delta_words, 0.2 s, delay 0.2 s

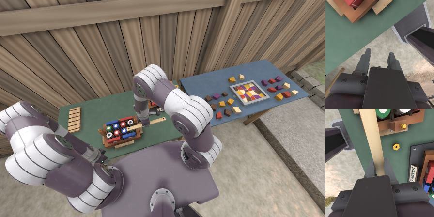R -113 754 337, 0 100 1, -30 -1 95, 23. L -368 808 116, 1 100 -1, 87 -1 -49, 46. Base. Camera 907, 0 85 52, 100 0 0

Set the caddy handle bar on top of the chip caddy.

R left 97 up 28 away 9 tipaway 0 close 10 L right 0 B500500500
